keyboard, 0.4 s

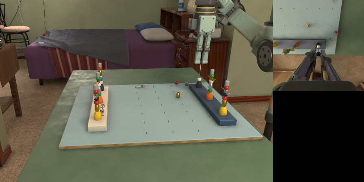R 226 216 868, 0 100 0, -9 0 100, 13. Base. Camera 355, 0 37 93, 100 0 0

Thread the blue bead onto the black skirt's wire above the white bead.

> f30 x4
